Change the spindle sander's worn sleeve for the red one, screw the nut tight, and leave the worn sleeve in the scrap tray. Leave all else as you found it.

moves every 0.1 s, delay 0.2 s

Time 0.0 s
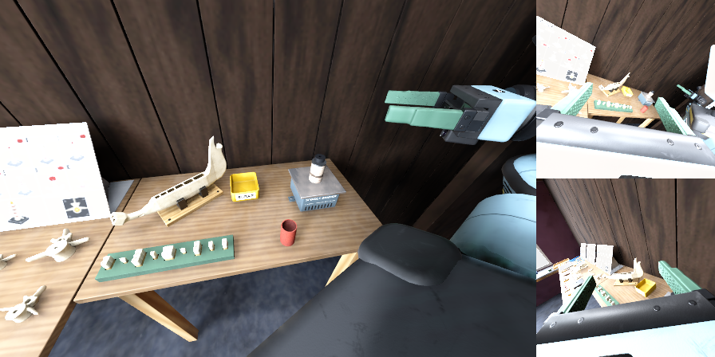C541 R548526326411508546546507588110e622592284 L376529218527506596591466477110e394593147

hold
L499500503501501498500
L497500509502502494500
L496500513503503491500
L496500515503504490497
L497499517503504489500
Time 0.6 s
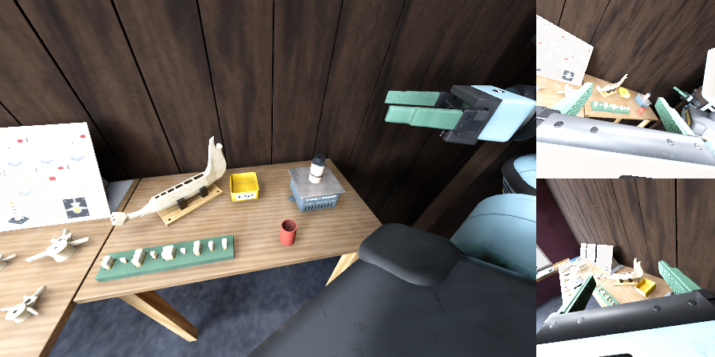C541 R548526326411508546546507588110e622592284 L375529221529503596588461474110e394593148

L497499520503505488500
L499499524503506488500
L500498527502507488496
L503497532501508487500
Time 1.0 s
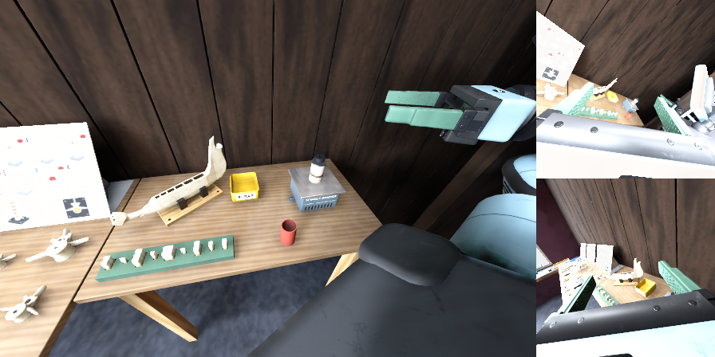C541 R548526326411508546546507588110e622592284 L374528229536493593578448466107e393594150

L506497537500509487500
L511495541499511487500
L517493546497512488495
L525492550495512490500e482485531
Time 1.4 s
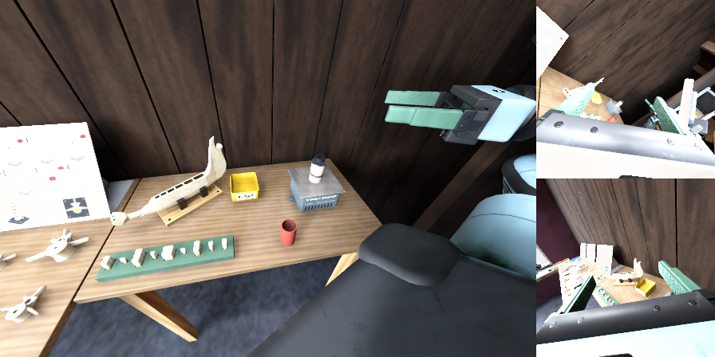C541 R548526326412508546546507588110e622592284 L376527244546484587562435456103e389592156

L533491552493513492497e482484539
L542490554491514495500
L549491553489513499497
L556493550488512503500
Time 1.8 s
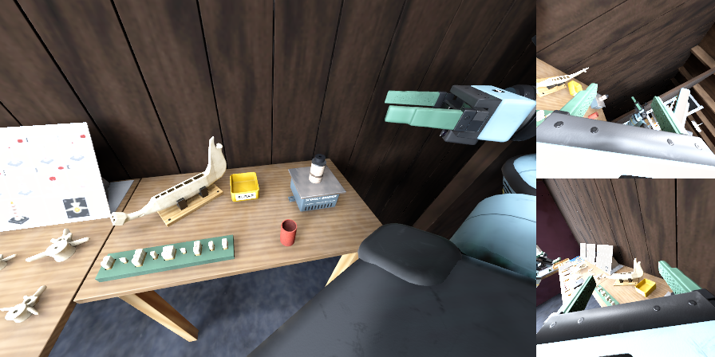C541 R548526326412508546546507588110e622592284 L387523266560484578543424452095e381585169

L562496546486511506496
L565502541485509510500
L564509535484507514497
L559515528484504518500
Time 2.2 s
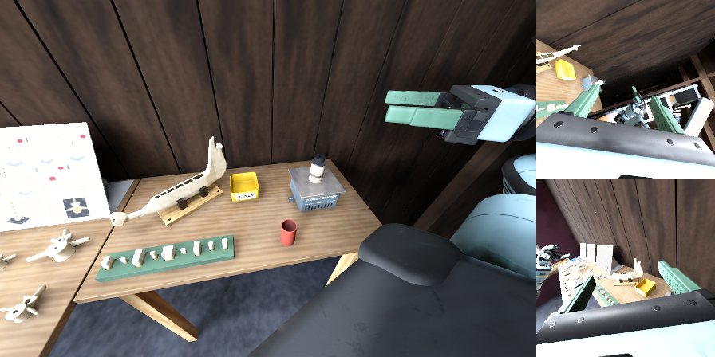C541 R548526326412508546546507588110e622592284 L409521285573498569538417458088e375575191

L553521522485502521500
L543527517486499523500
L532530513487497524495
L520531509489495524500
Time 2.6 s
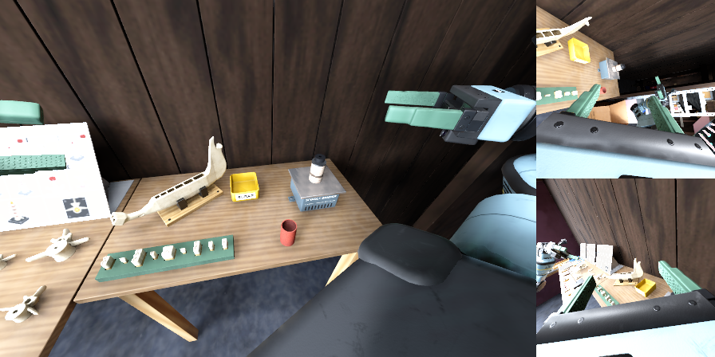C541 R548526326412508546546507588110e622592284 L437529299572536559558422476085e376560210

L510531505491493524500
L500529502493492523500
L492526501494492521496
L487523500495491520500
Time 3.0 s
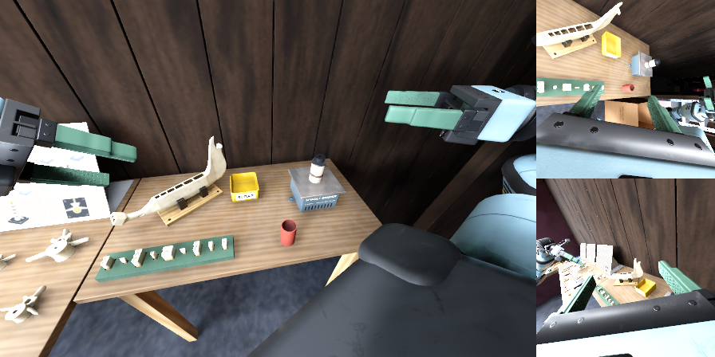C541 R548526326412508546546507588110e622592284 L444542303549567556583445493080e379548219

L484520498496491519500
L482516497497492517500
L481513496498493515500
L480510496498493514500
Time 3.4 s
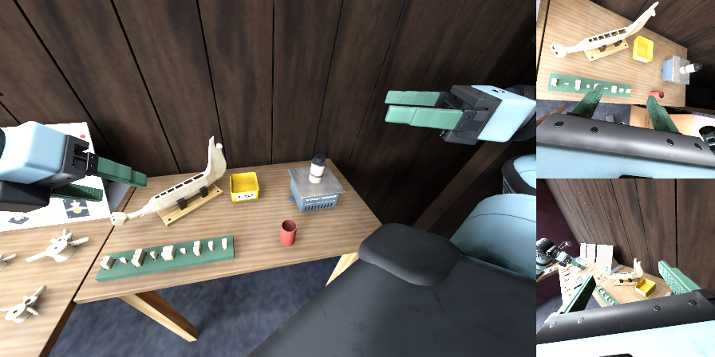C541 R548526326411508546546507588110e622592284 L438552303520581555595471508076e380541222

L480508496498493513497
L482506495499494511500
L482505495500494510500
L486503496500496508500
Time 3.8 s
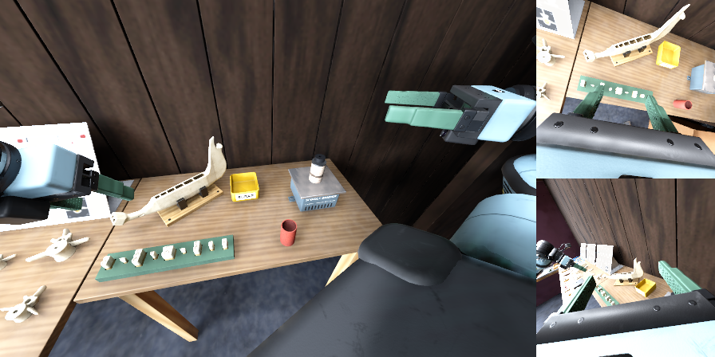C541 R548526326411508546546507588110e622592284 L430556301497585553598491519073e380538221

hold
L499500500
hold
hold
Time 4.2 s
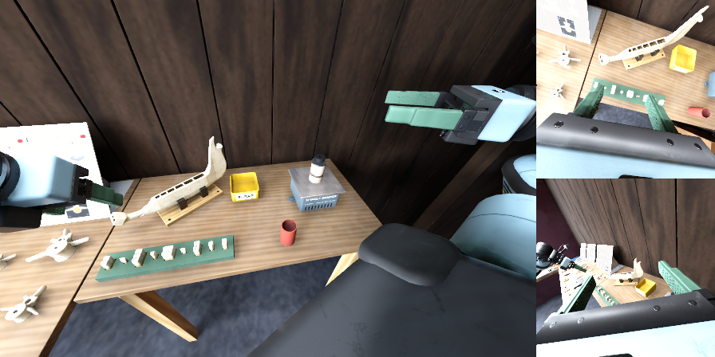C541 R548526326411508546546507588110e622592284 L425557300487584553597500523073e380536220

B501501497
B503504490
B507508479
B511512468
B514516459
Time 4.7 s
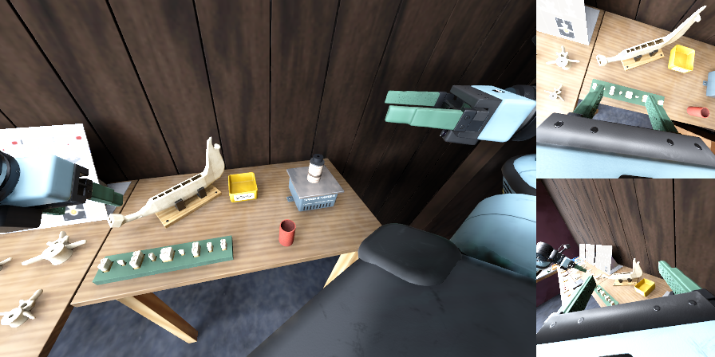C541 R548526326411508546546507588110e622592284 L425557300487584553597500523073e380536220

B517519450
B520522442
B523524435
B525526430
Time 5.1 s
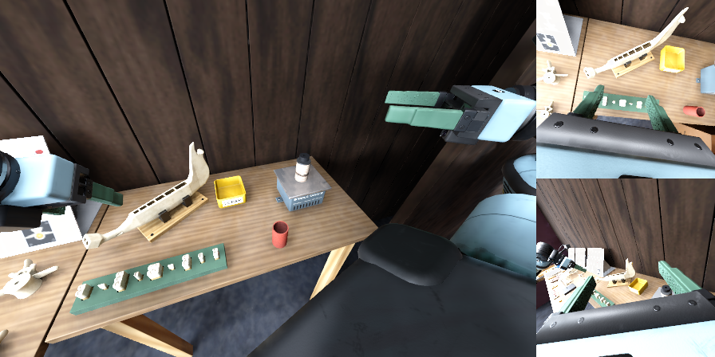C541 R548526326411508546546507588110e622593287 L425557300487584553597500523073e381536217

B527527425
B528529422
B528529420
B528529420
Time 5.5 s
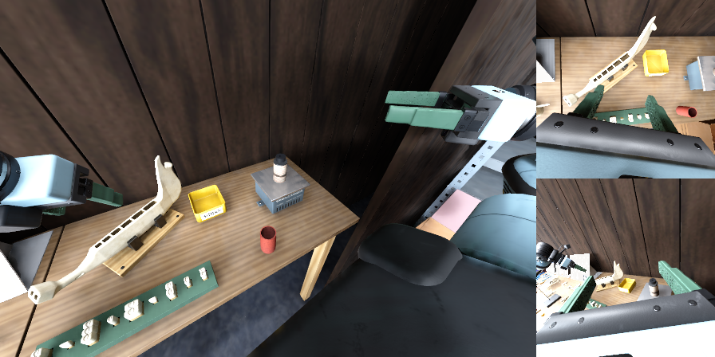C541 R548526326411508546546507588110e622593287 L425557300487584553597500523073e382536216

B528528422
B527528425
B525526429
B523524434
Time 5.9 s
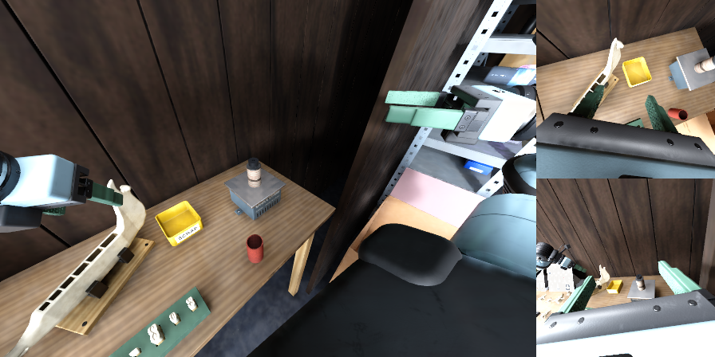C541 R548526326411508546546507588110e622593287 L425557300487584553597500523073e382536216

B520522440
B517519448
B515516457
B512513467
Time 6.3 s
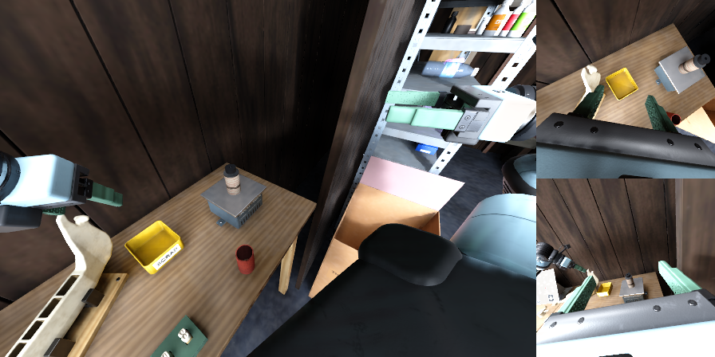C541 R548526326411508546546507588110e622592286 L426557300487584553597500523073e381536217

B508509476
B504505487
hold
hold
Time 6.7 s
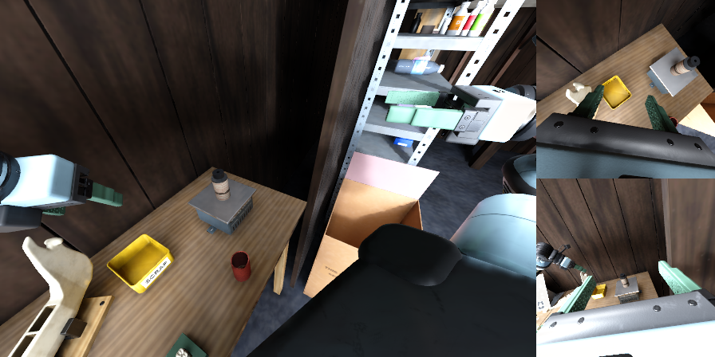C541 R548526326412508546546507588110e623592285 L426557300487584553597500523073e381536219

hold
hold
hold
hold
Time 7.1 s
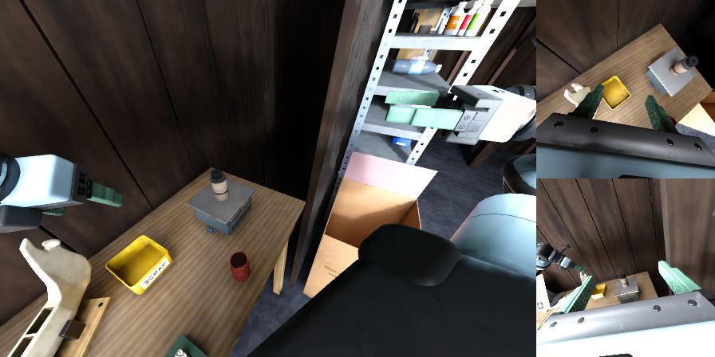C541 R548526326411508546546507588110e622592284 L425557300487584553597500523073e380536220

R500500500499500500500
R498501501498499501500
R497502501497499501500e497502504
R495503502495499502500e495502506
R494503502493498502500e495501508
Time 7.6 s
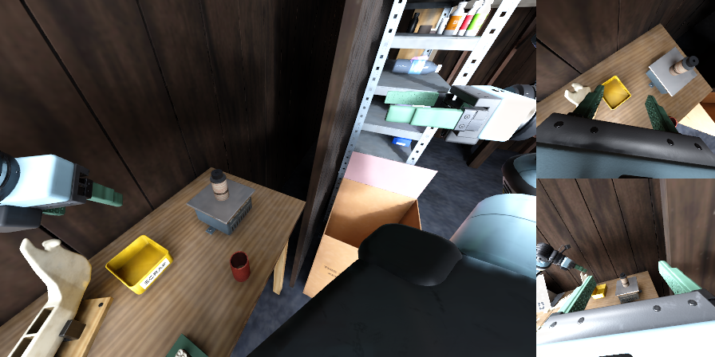C541 R547526326411508545546508588110e622592284 L425557300487584553597500523073e380536220

R493503503492498502500e495501509
R491504503491498503500e493501510
R489505503490497503500e492502511
R487505503488497503500e491501513
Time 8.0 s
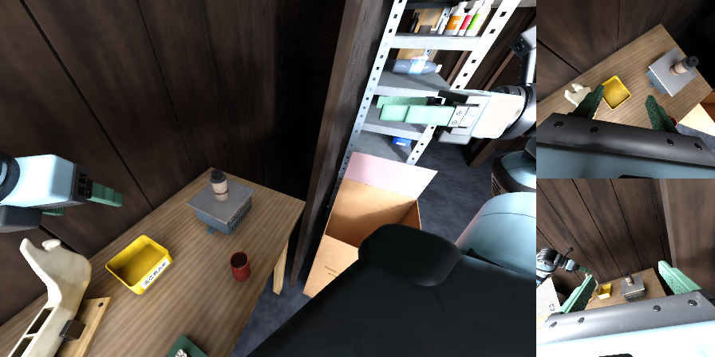C541 R545528327410510542543518588110e620593288 L425557300487584553597500523073e380536220

R486505503487497502500e491500514
R484506502486496502500e490499515
R483507502485496502500e489499516
R481507502484497501500e488498518
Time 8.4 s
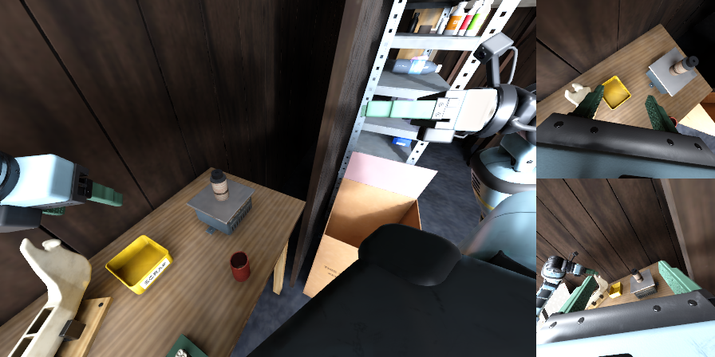C541 R539530328408513536539535585110e616593293 L425557300487584553597500523073e380536220

R480506501483497500500e487497519
R479507501482497500500e486496519
R478508500482497499500e486495519
R476508499482497498500e486493519
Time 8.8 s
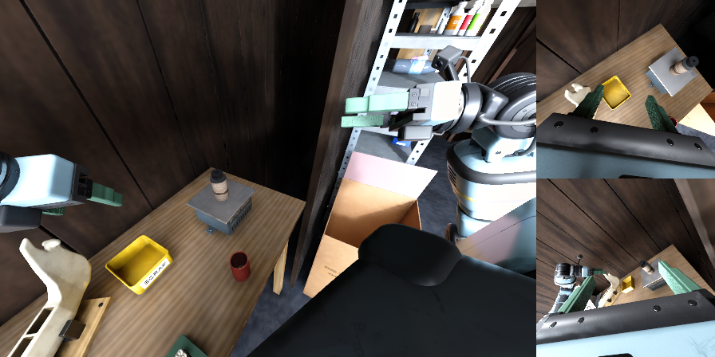C541 R531533329406519528533555577110e611593301 L425557300487584553597500523073e380536220

R476507498481498496500e485491521
R476508498481500495500e485490520
R476509498482501494500e486489519
R477510497482501494500e486488518
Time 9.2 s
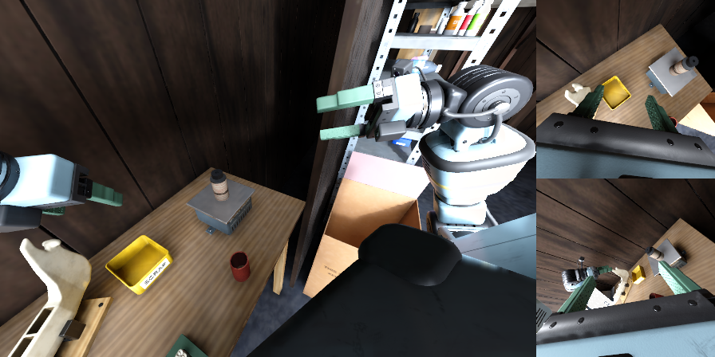C541 R521536329406528517533573560110e605590309 L425557300487584553597500523073e380536220

R478510496482502493500e486486518
R479510496483504491500e486484518
R480510497484505490500e486482517
R482511498484507490500e487482516
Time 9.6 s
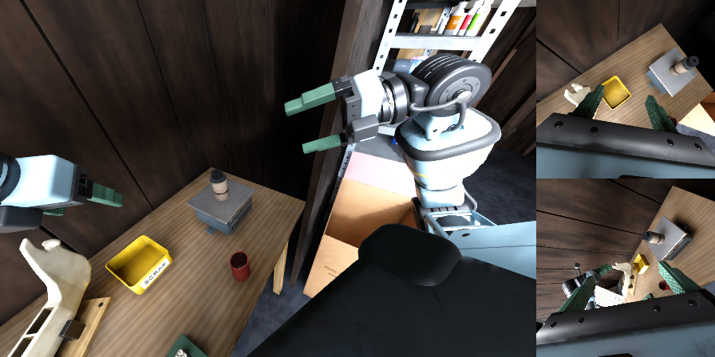C541 R511540327409541509542583537110e599584317 L426557300487584553597500523073e380536220

R484512498485508490500
R485512499486510490500
R487511500487511489500e490479512
R490511501489512489500e491478511
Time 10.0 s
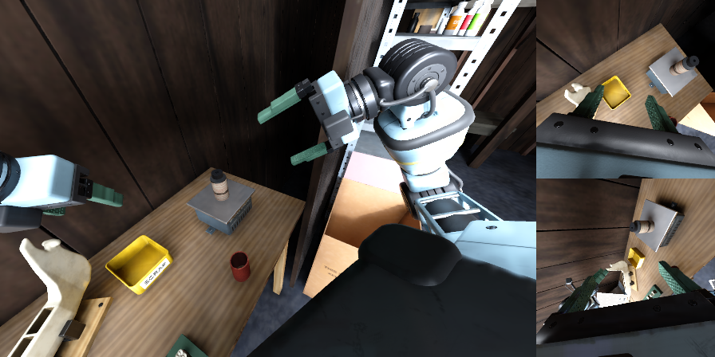C541 R502545326418557506557581512110e593576324 L426557300487584553597500523073e380536220

R492512502490513489500e492479509
R494512503491514489500e493479508
R496510505492515490500e494479507
R498511506493516491500e495481506
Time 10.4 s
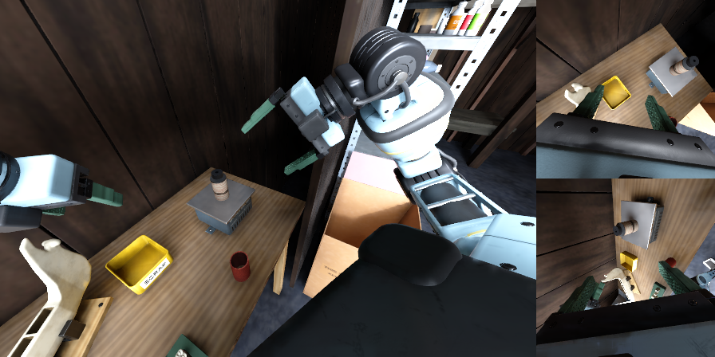C541 R498550326430571509570570487110e589567329 L425557300487584553597500523073e380536220

R500509507495516492500e496479504
R501508507496516492500e497480504
R503507508497516493500e497482503
R504508508497516493500e497483502
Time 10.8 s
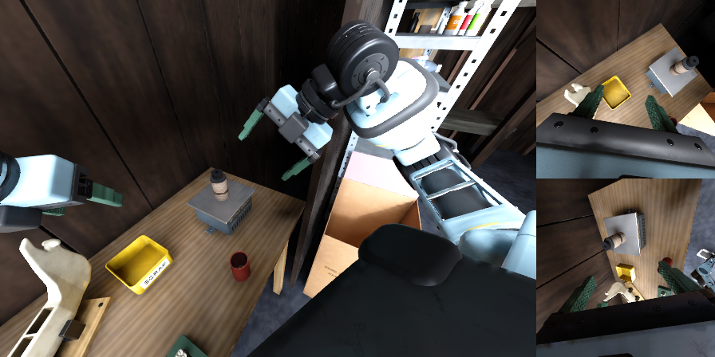C541 R497555329444581517573557463110e586558332 L425557300487584553597500523073e380536220

R505506509498515494500e498483501
R505505509499514495500e499485501
R506504508499514495500e499486501
R506503507500513496500e500487500
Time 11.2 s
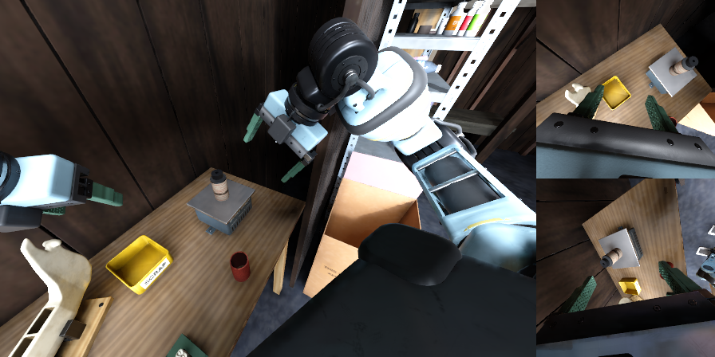C541 R498558332457587524569549446110e585551333 L425557300487584553597500523073e380536220

R505503507500511497500e500491500
R505503507500510497500e500491500
R505501506500509498500e500492500
R504500505501507498500e500493500
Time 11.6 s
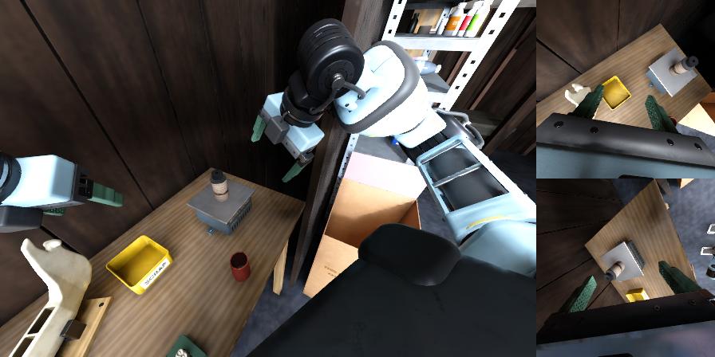C541 R501560336469590532558544432110e585546333 L425557300487584553597500523073e380536220

R504501503501505499500e500495499
R502500502500503499500
R501501501500502499500
R500501501500501500500
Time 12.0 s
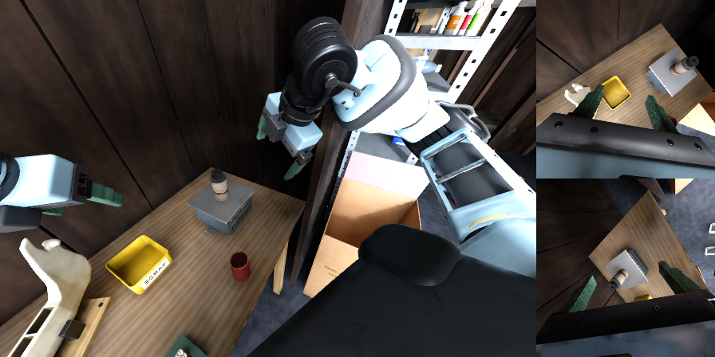C541 R503560338475590536552543426110e585543333 L425557300487584553597500523073e380536220

R500500500
hold
hold
R492501502497501499495
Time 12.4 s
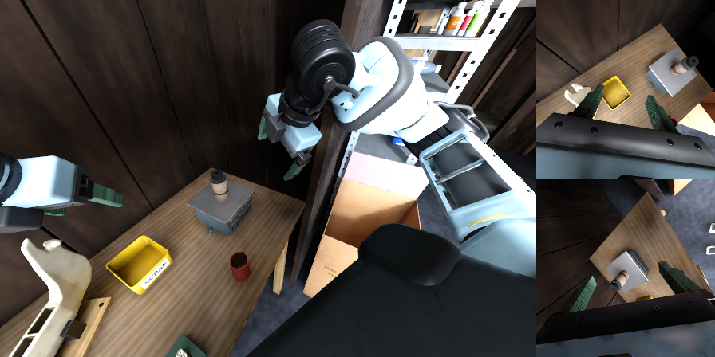C541 R503561339476590536550543425110e585543333 L425557300487584553597500523073e380536220

R482501504494503498484
R470501506491506496500e467487508
R462501508488507495488e460477506
R455501509487508494500e453475504
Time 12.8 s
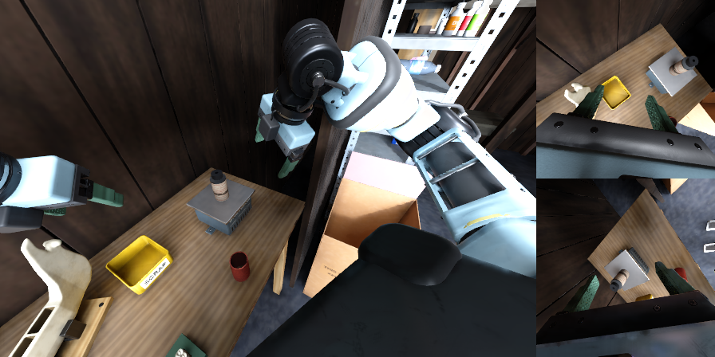C541 R499561339478592533549539422094e580543334 L425557300487584553597500523073e380536220

R452502509486508494488e448475501
R452502509486508493500e445476496 Le500502501
R454500510487507493494e444479491
R463507508490506495500e452491492
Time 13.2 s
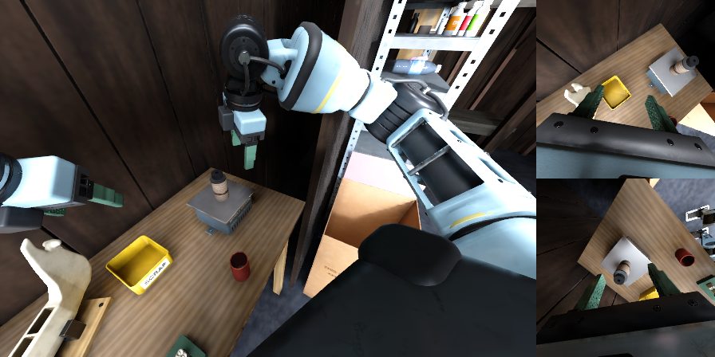C541 R481562343490598516542519411070e560532336 L425557300487584553597500523073e380536220

R474514505493504496500e466503494
R487517503e483506498
R495516502499501500500
R499509501
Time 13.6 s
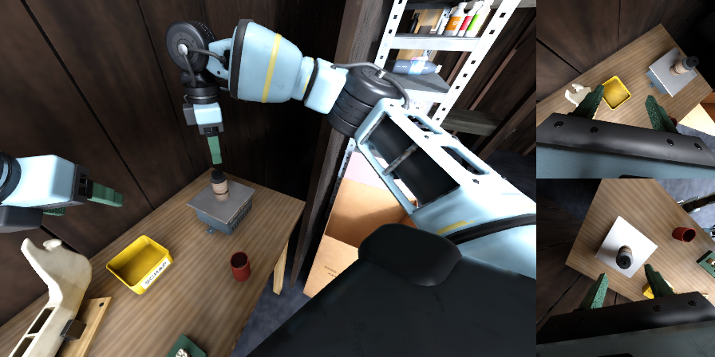C541 R466564346499600502535502406064e540528332 L425557300487584553597500523073e380537220

R500505500
hold
hold
hold
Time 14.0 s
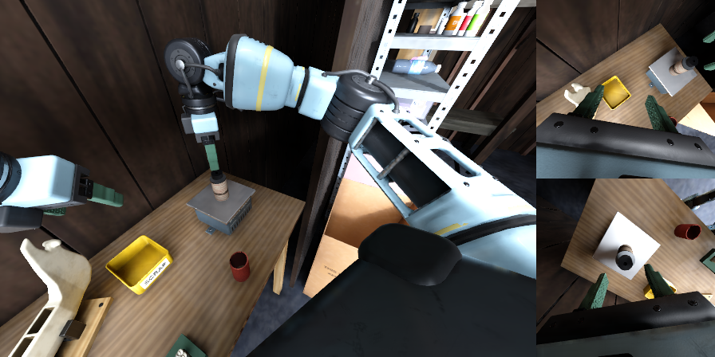C541 R464569347500600500534500406064e538530333 L425557300487584553597500523073e380537220

R501507500500500500495
R501515500500500499487
R501522501
R500524501500500499496
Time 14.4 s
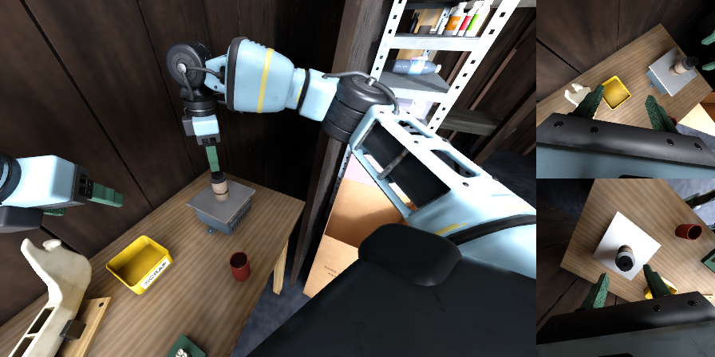C541 R464571347500600500534500406053e539530333 L425557300487584553597500523073e380537220

R500521501
R501516500
R501508500
R500503500
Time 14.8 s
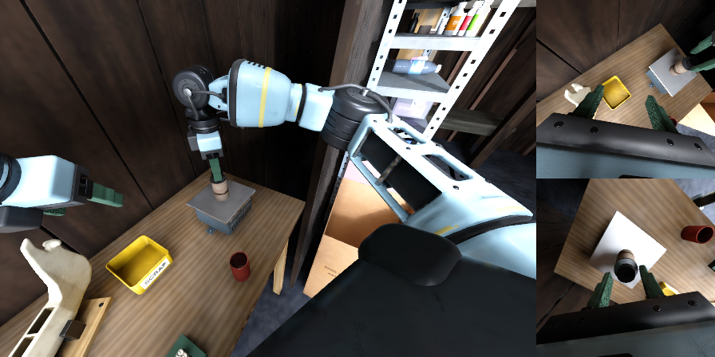C541 R464580347502600500534499406047e539535334 L425557300487584553597500523073e380537220

hold
R500500500500500500460
R500500500500500500460
R500500500500500500461
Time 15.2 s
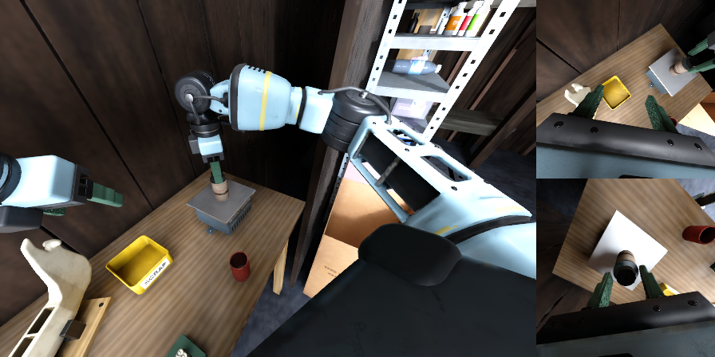C541 R464582347501600500534499406046e539536334 L425557300487584553597500523073e380537220

hold
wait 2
R500500500500477500500
R500500500500454500500
R500500500500445500500
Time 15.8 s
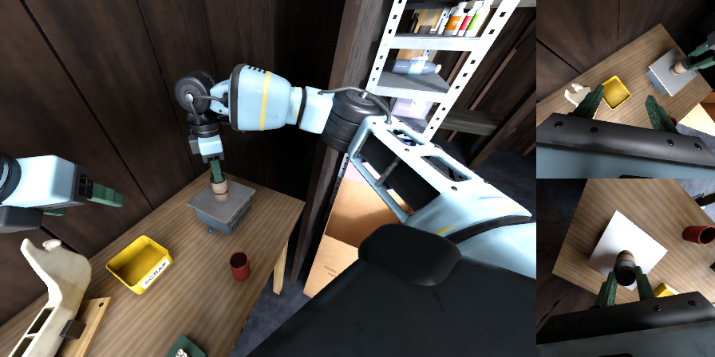C541 R464582347501600500534499406031e539536334 L425557300487584553597500523073e380537220

R500500500500445500500
R500500500500444501500
R500500500500444501500
R500500500500445501500
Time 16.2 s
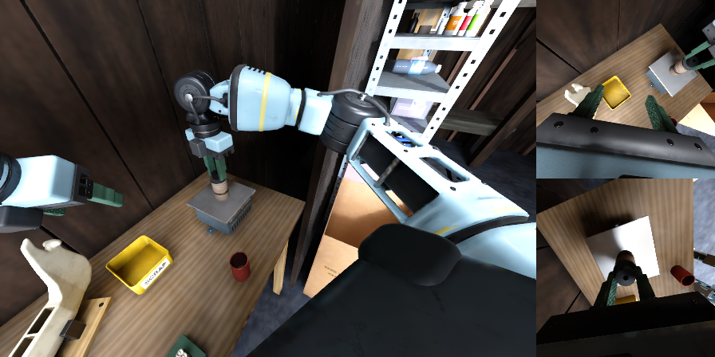C541 R464582347502600500589498454031e539537334 L425557300487584553597500523073e380537220

R500500500500445501500
R501500500500444501500
R501500500500444501500e501499501
R501500500500445501500
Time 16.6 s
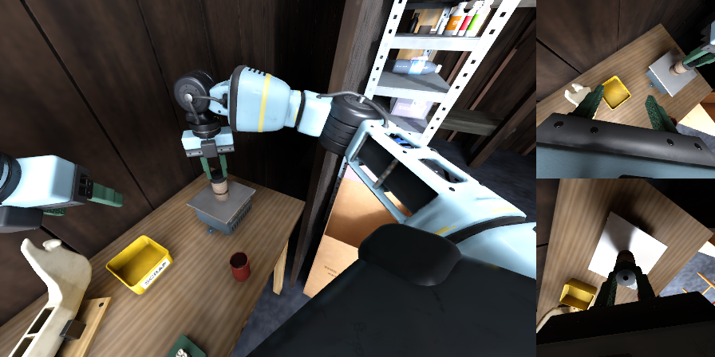C541 R464582347502600500597498524031e539538334 L425557300487584553597500523073e380537220

R501500500500445501500
R501500500499444500500
R501500500499444500500
R501500500500445500500
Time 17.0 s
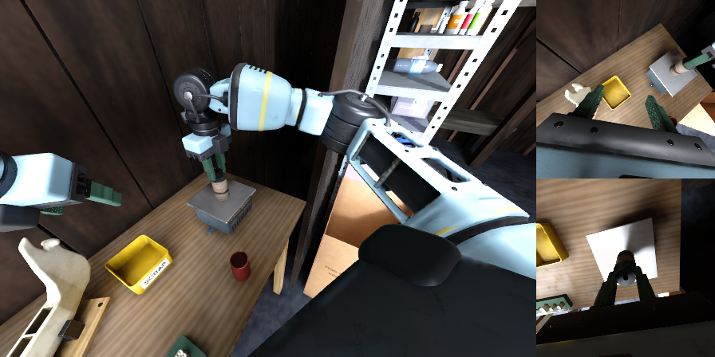C541 R464581346501600501538499592031e539538334 L426556299487584553597500523073e380536220

R501500501500445500500
R501500501500445500500
R501500501500445500500e500499500
R501500501499444500500
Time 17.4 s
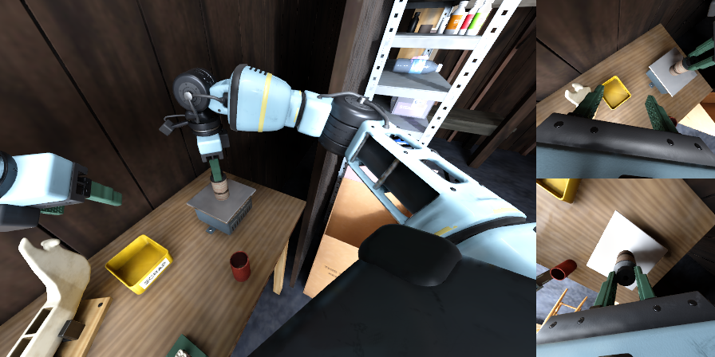C541 R464581346502600500457500590031e539539334 L426556300487584553597500523073e380536220

R501500501499444500500
R501500501500445500500
R501500501500445500500
R501500501500445500500
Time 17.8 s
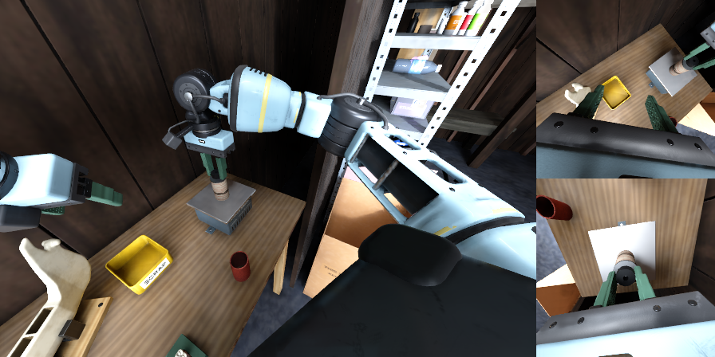C541 R464581346502600500404501529031e539539334 L426556300487584553597500523073e380536220

R501500501500444500500
R501500501500444501500
R500500501500448501511e501497500
R500500501500466500500
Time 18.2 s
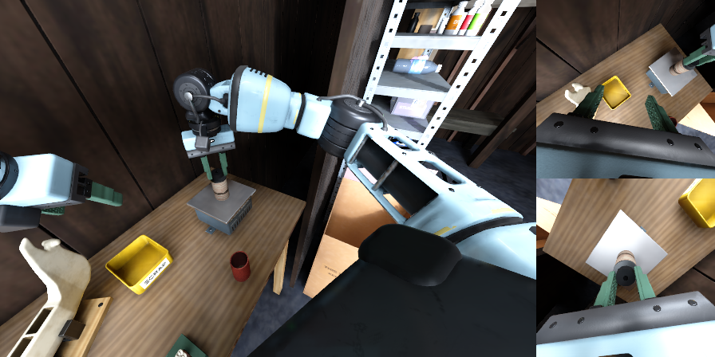C541 R465581346502600500414502450031e539540334 L426556300487584553597500523073e380536220

R500500501500485500500
hold
hold
hold
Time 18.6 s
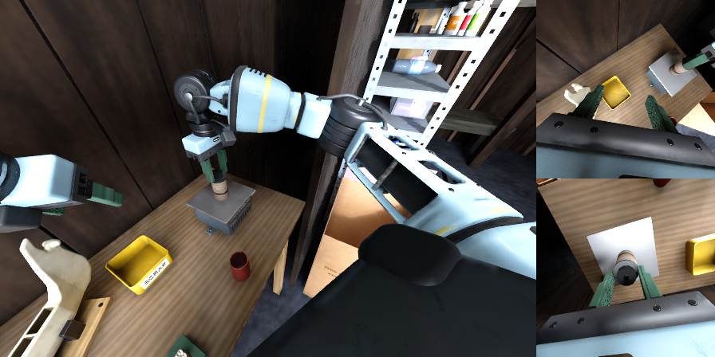C541 R464581347502600500451501413042e539540334 L425557300487584553597500523073e380536220

hold
hold
R500500500500523500500
R500500500500546500500
R500500500500554500500
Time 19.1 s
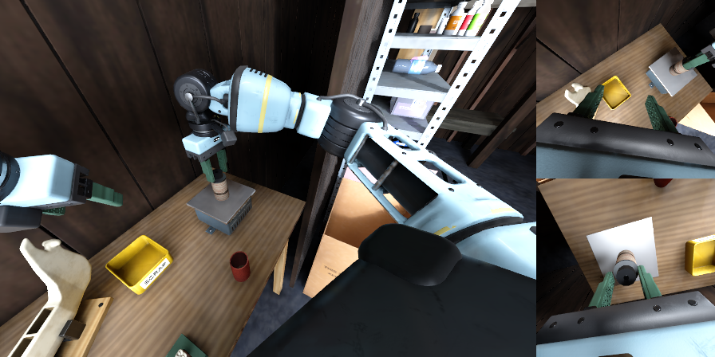C541 R464581347502600500448501415042e539540334 L425557300487584553597500523073e380536220

R500500500500555500500
R500500500500555500500
R500500500500555500500
R500500500500556500500
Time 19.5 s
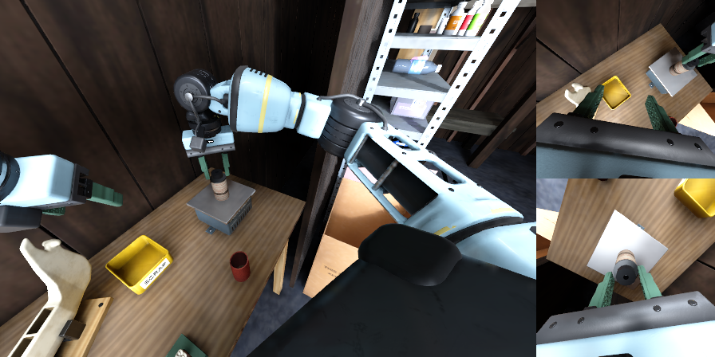C541 R464581347502600500405502469042e539540334 L425557300487584553597500523073e380536220

R500500500500556500500
R500500500500555500500
R500500500500555500500
R500500500500556500500e501496500
